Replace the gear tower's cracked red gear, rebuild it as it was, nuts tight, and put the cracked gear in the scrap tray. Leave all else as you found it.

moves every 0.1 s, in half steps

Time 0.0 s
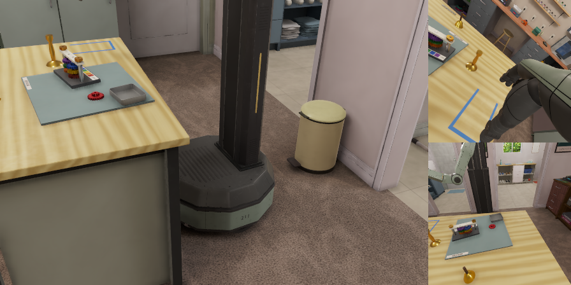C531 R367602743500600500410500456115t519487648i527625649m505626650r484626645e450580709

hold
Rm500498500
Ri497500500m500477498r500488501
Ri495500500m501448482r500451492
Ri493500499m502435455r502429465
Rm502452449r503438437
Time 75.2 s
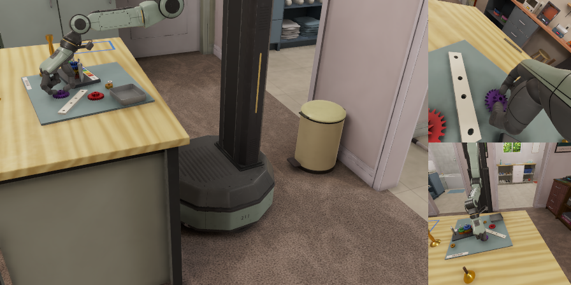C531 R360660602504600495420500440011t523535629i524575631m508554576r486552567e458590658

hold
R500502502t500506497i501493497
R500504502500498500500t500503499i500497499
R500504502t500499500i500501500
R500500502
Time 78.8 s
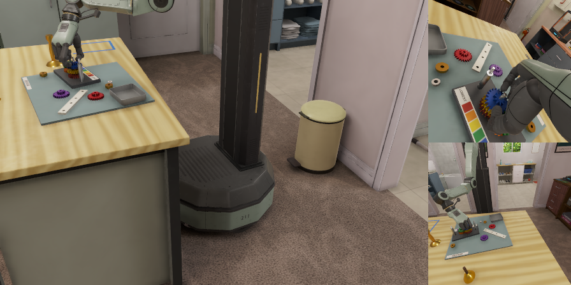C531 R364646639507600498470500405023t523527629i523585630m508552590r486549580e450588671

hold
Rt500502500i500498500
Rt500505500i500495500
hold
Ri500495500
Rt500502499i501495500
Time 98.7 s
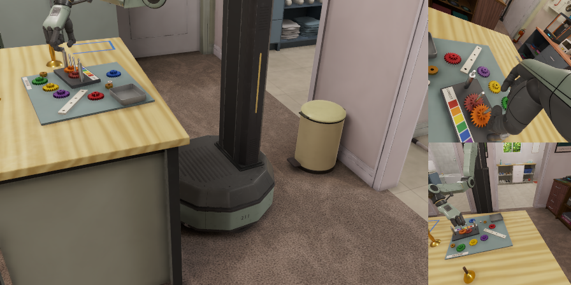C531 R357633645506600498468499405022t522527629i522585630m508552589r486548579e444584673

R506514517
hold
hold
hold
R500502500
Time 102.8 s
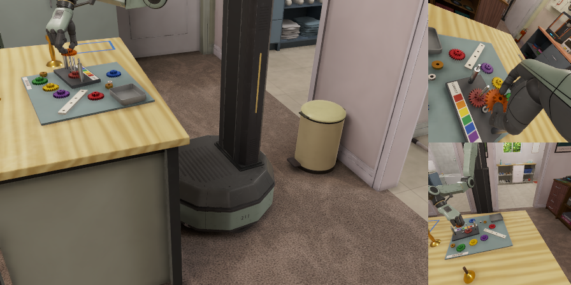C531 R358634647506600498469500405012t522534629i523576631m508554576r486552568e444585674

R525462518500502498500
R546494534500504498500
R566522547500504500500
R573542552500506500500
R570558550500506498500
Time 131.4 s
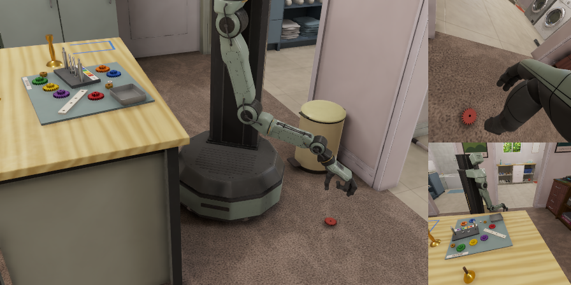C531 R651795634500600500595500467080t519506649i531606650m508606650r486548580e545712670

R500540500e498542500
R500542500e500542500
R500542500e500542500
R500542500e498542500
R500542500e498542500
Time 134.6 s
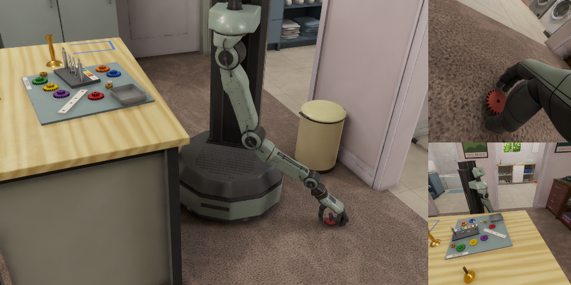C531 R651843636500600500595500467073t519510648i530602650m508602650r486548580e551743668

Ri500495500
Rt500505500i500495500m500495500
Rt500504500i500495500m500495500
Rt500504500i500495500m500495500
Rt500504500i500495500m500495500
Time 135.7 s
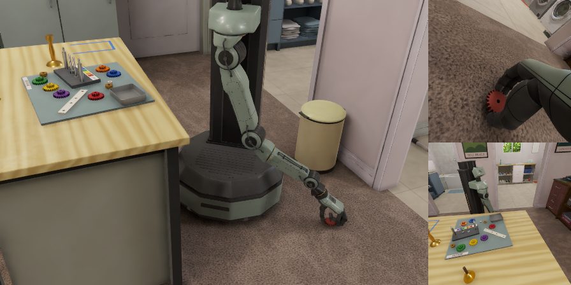C531 R651843636500600500595500467053t520519648i531591650m508592650r486548578e551743668

Rt501517498r500500496
Rt501517498i499490499m500490498r500500497
Rr500500497
Rr500501497
R500498500t501518497r500501497
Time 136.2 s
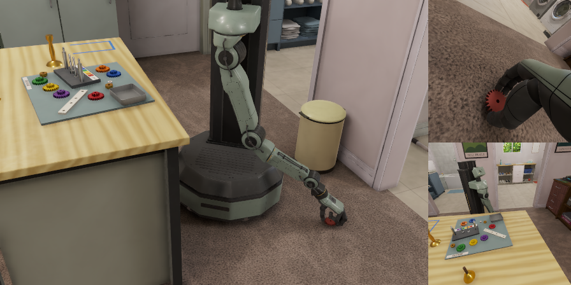C531 R651843636500600500595500467051t520520649i530590650m508590650r486549573e551743668

R500492500
R500480500r500501497
R500464500
R498452500t500512498i500493499m500493499r500501497
R500428500t500507499i500494499m500493499r500501498
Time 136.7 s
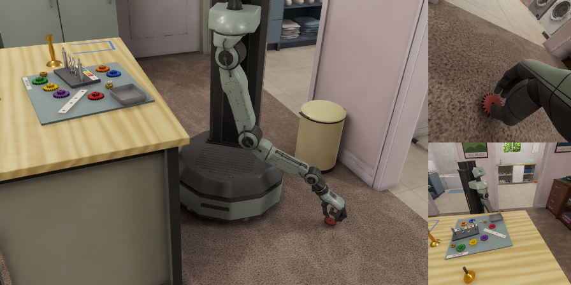C531 R651836636500600500595500467024t521538646i530581649m508581648r486550569e547745670

R502428500t499492503i501502501m500502502r500498511
R502462500t499492503i501501501m500501502
R500494500t499496502i501500501m500499502
Rt500502501
Rt500504500i500497500m500496500
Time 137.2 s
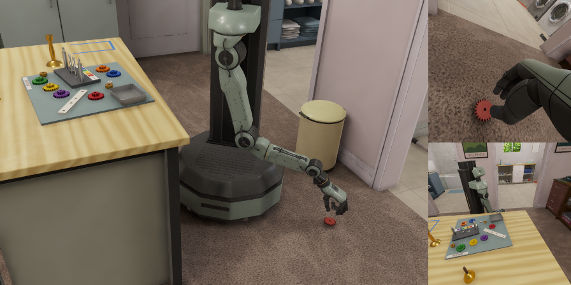C531 R651826636500600500595500467024t520535648i531578649m508578650r486548580e544746671

Rt500504500i500497500m500496500
Rt500504500i500497500m500496500
Rt500504500i500497500m500496500
Rt500503500i500497500m500495500
Rt499504500i500497500m500496500
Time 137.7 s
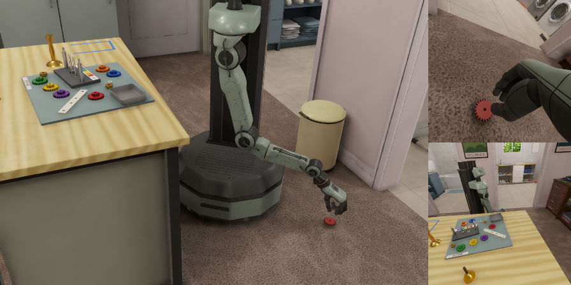C531 R651826636500600500595500467013t520541649i531574649m508572650r486548580e544746671

Ri500496500m500495500
Rt500504500m500495500
Rt500504500i500496500m500495500
Rt500504500i500496500m500495500
Rt500504500i500496500m500496500
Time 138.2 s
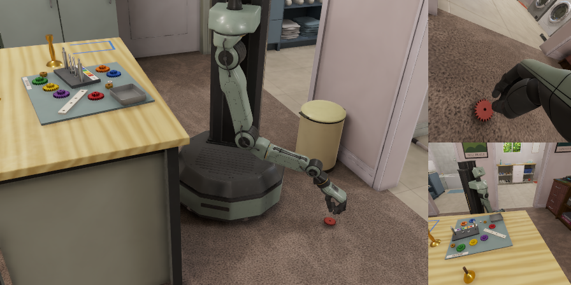C531 R651826636500600500595500467001t519546649i531569650m508564650r486548580e544746671

Rt500494500i500503500m500508500
R500504500t500490500i500508500m500513500
R498508500t500486500i500511500m500515500
R498510500t500487500i500512500m500513500
R498512500t500488500i500511500m500511500
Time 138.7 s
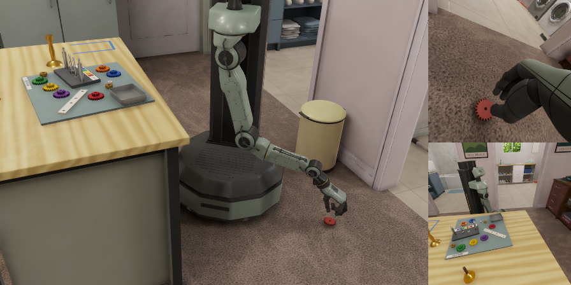C531 R651828636500600500595500467024t519535649i531578650m508578650r486548580e544746671

R500512500t500488500i500511500m500511500
R500510500t500488500i500511500m500511500
R499510502t500488500i500512500m500511500
R499510502t500489500i500512500m500511500
R500512500t500489500i500511500m500511500
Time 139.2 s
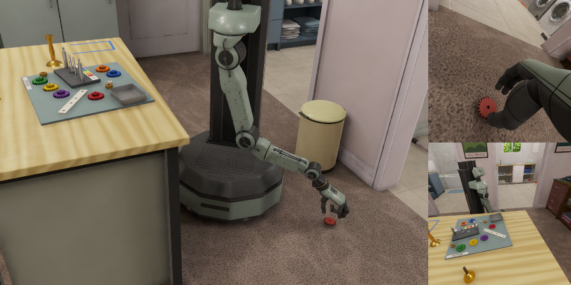C531 R651831636500600500595500467056t519519649i531594650m508594650r486548580e545746670

R500512500
R498512500
R500510500
R500510500
R498510500
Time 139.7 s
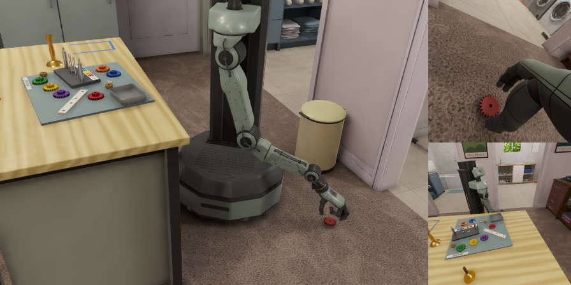C531 R650834636500600500595500467074t519510649i531603650m508603650r486548580e546745670

R498512500
R498512500
R500512500
R500514500
R498518500
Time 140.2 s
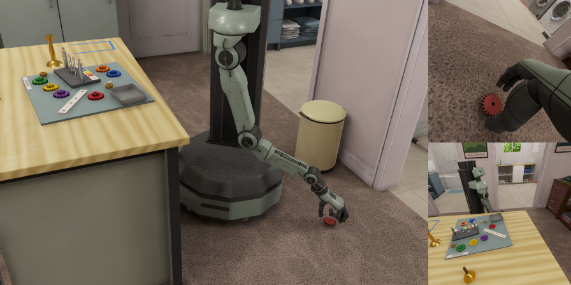C531 R650837636500600500595500467074t519510649i531603650m508603650r486548580e547745669

R498522500
R500524500
R500520500
R500516500
R500512500
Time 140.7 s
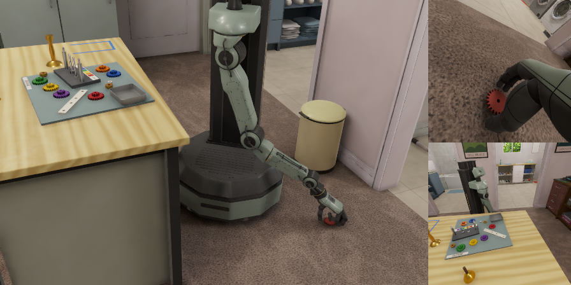C531 R650844636500600500595500467074t519510649i531603650m508603650r486548580e550744668

hold
hold
hold
Rt500505500i500495500m500497500
Rt500507500i500494500m500495500
hold
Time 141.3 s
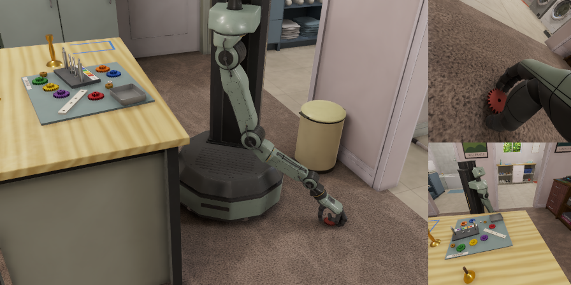C531 R650844636500600500595500467065t519514649i531598650m508599650r486548580e551744668

Rt500505500i500495500m500495500
Rt500504500i500495500m500495500
Ri500495500m500495500
Rt500503500i500495500m500495500
Rt500499500i500499500m500495500
Rt500501500m500499500
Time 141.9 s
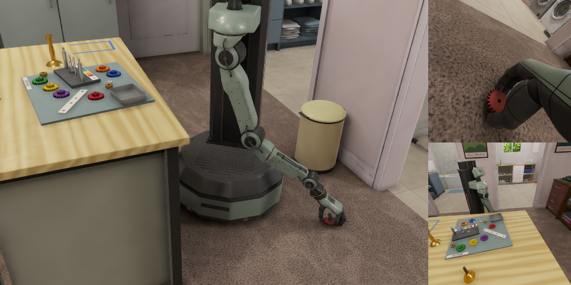C531 R650844636500600500595500467056t519517649i531592650m508592650r486548580e551744668

Rt500506499i500499500m500499499r500500499
Rt501512499i499496500m500497499r500500496
Rt501514499i499494500m500495499
Rt501512499r500500496
Rt501512499i500492499m500492499r500500497
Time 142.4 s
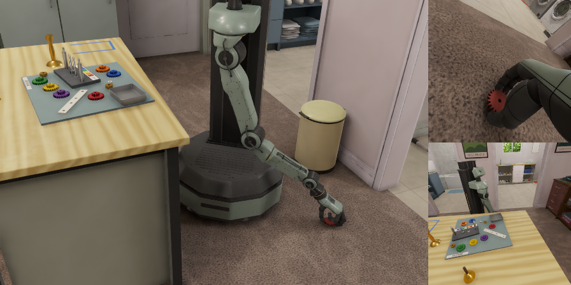C531 R650844636500600500595500467053t520521649i531592650m508593650r486548576e551744668

Rr500500497
Rr500501497
Rt501513498r500501497
R500496500
R500490500i499494499r500501497
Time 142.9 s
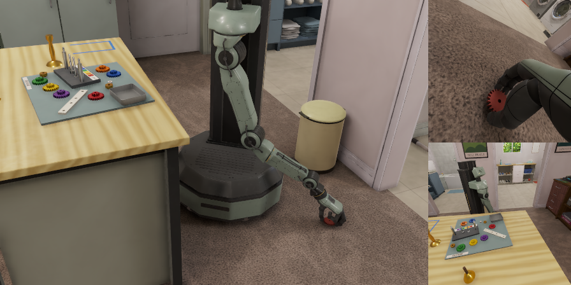C531 R650844636500600500595500467052t520520649i531590650m508592650r486549571e550744668

R500486500
R500482500
R500472500r500501498
R500454500
R500432500
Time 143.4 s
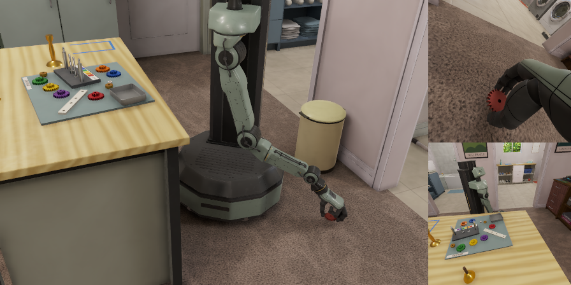C531 R650834636500600500595500467052t520520649i531590650m508592650r486551568e546745670

R500416502
R502406500
R500402500
R500402500
R500402500
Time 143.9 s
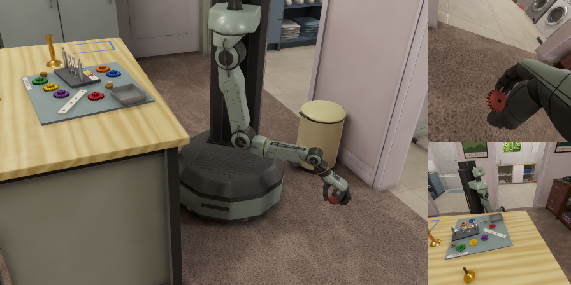C531 R650808636500600500595500467052t520520649i531590650m508592650r486551568e539747672

R502402500
R502402500
R502402500
R502404500
R502418500
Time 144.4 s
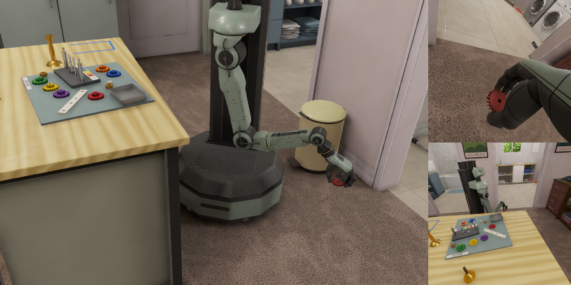C531 R650784636500600500594500467052t520520649i531590650m508592650r486551568e541746672

R502444500
R502468500
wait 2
R500500500
hold
R500498500
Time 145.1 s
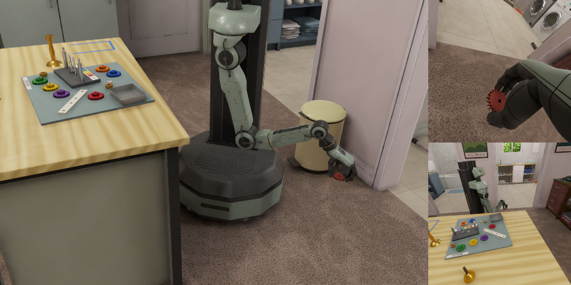C531 R650775636500600500595500467052t520520649i531590650m508592650r486551568e544746671

R500492500e500492500
R500484500e500484500
R500476500e500476500
R500468500e500468500
R500460500e500462500
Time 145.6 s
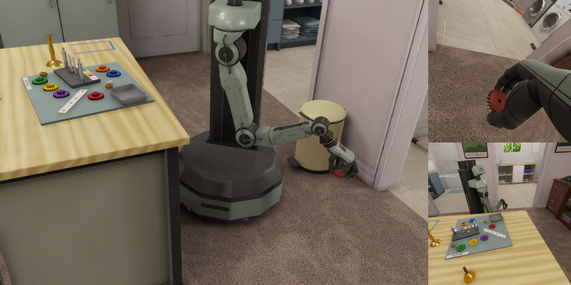C531 R650771636500600500595500467052t520520649i531590650m508592650r486551568e544741671

R500456500e502460500
R500452500e502460500
R500454500e502460500
R500460500e500460500
R500460500e500460500
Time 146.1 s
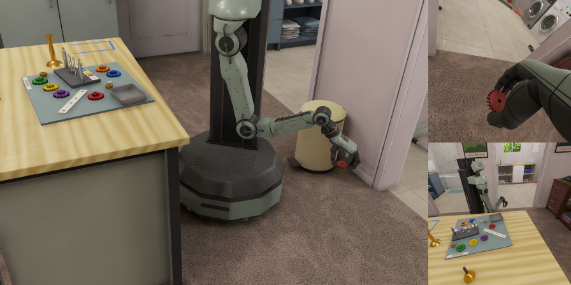C531 R650758636500600500595500467052t520520649i531590650m508592650r486551568e544729671

R500460500e500460500
R502460500e500460500
R500460500e500460500
R500460500e500460500
R500458500e500460500
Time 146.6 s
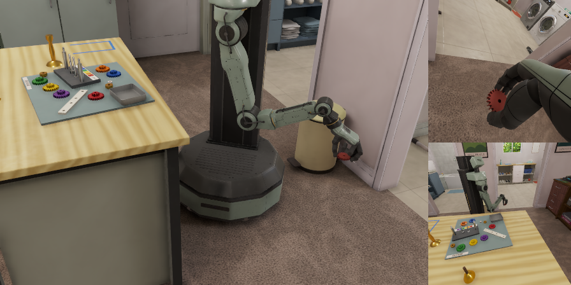C531 R650746636500600500595500467052t520520649i531590650m508592650r486551568e545718670

R500460500e500460500
R500462500e498460500
R500460500e500460500
R500460500e500460500
R500462500e498460500
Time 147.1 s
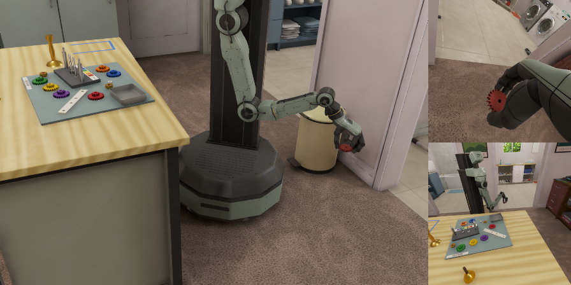C531 R650736636500600500595500467052t520520649i531590650m508592650r486551568e545707670

R500460500e500460500
R500460500e500460500
R500458500e500460500
R500458500e500460500
R500460500e500460500
